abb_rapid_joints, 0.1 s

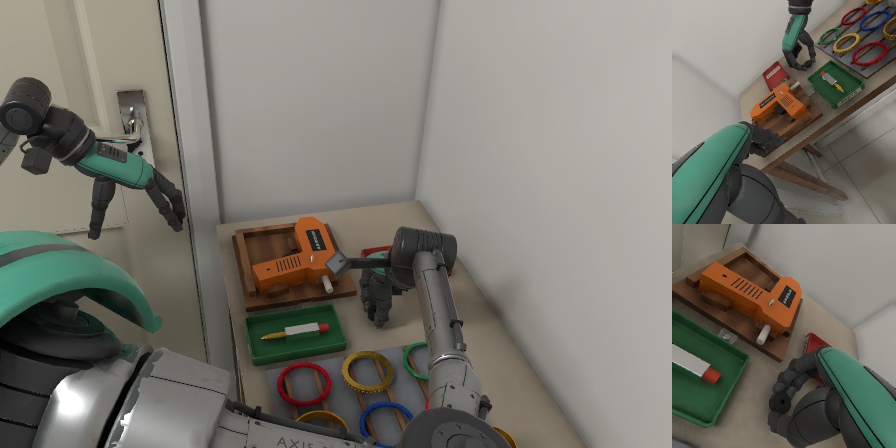R joints 60 62 -62 98 82 -51 -14, 537 -237 19, -3 0 -100, 73 68 -2, 19, tips 15 30 124, 24 64 125, 6 64 125, -10 43 56, -22 42 52. L joints 28 28 -18 138 46 -101 6, 392 96 129, 0 0 -100, -73 69 0, 96, tips 15 12 123, 21 -106 124, 4 -106 125, -13 -107 122, -28 -104 102. Torso joints 233. Base. Camera -71 -519 659, 70 41 -58, 53 -85 3
T_ROB_R: MoveAbsJ [60.1,62.4,-61.6,98.0,82.2,-51.4,-14.2], vmax, fine, tool0;
T_ROB_R: g_MoveTo 18.7;
T_ROB_R: Set_thumb [15.1,30.2,124.4];
T_ROB_R: Set_index [23.8,63.9,125.4];
T_ROB_R: Set_middle [6.3,64.0,125.3];
T_ROB_R: Set_ring [-10.3,43.2,56.2];
T_ROB_R: Set_little [-22.3,41.7,51.5];
T_ROB_L: MoveAbsJ [27.7,27.6,-17.9,137.9,45.7,-101.5,5.9], vmax, fine, tool0;
T_ROB_L: g_MoveTo 96.0;
T_ROB_L: Set_thumb [15.0,12.0,123.1];
T_ROB_L: Set_index [21.1,-105.7,124.2];
T_ROB_L: Set_middle [4.0,-106.2,125.3];
T_ROB_L: Set_ring [-12.6,-106.9,121.5];
T_ROB_L: Set_little [-28.2,-104.4,102.2];
Set_torso [232.8];
Set_base [0.0,0.0,0.0];

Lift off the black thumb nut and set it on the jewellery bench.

T_ROB_R: MoveAbsJ [59.7,62.3,-61.7,97.8,82.0,-50.9,-14.5], vmax, fine, tool0;
T_ROB_R: g_MoveTo 4.2;
T_ROB_R: Set_thumb [15.1,34.2,123.4];
T_ROB_R: Set_index [22.8,61.9,124.4];
T_ROB_R: Set_middle [6.3,61.0,124.4];
T_ROB_R: Set_ring [-10.3,42.2,58.2];
T_ROB_R: Set_little [-21.3,40.7,52.5];
Set_base [-0.1,0.0,0.0];
